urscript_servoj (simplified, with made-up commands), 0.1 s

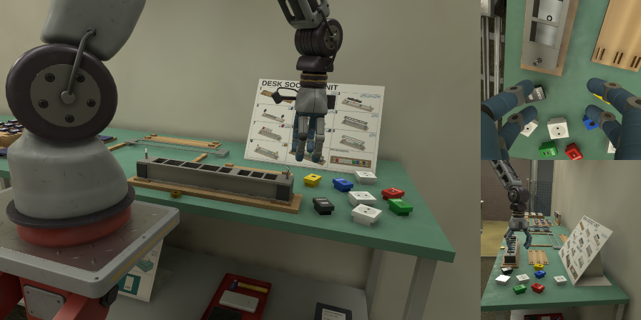R joints 40 25 114 0 40 -54, 668 -312 125, 0 0 -100, 97 24 0, 62, tips 18 -39 146, 18 39 147, -18 39 146, -18 -39 147. Torso joints 392. Base. Camera -65 -368 322, 91 27 -30, 30 -95 4
servoj([0.6909, 0.4422, 1.9966, 0.0082, 0.7038, -0.9403])
rq_move(130)
set_thumb([0.018, -0.039, 0.146])
set_index([0.018, 0.039, 0.147])
set_middle([-0.018, 0.039, 0.146])
set_ring([-0.018, -0.039, 0.147])
set_torso([0.392])
set_base([0.000, 0.000, 0.0000])

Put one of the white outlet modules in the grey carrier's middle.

servoj([0.7615, 0.5355, 1.8362, -0.0099, 0.7684, -1.0673])
rq_move(129)
set_index([0.018, 0.040, 0.146])
